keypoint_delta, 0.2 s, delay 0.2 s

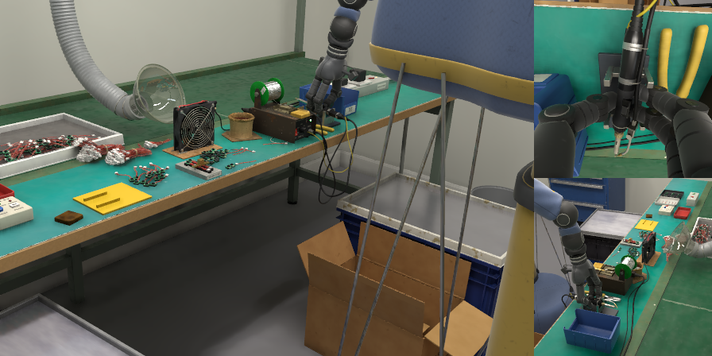R 193 527 1892, -15 98 15, -67 1 -74, 12, tips 0 -17 175, 15 17 176, -15 18 176. Camera 574, 2 37 93, 100 -4 0

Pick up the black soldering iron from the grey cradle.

R500500500505500505495500495t500496500i500504500m500504500
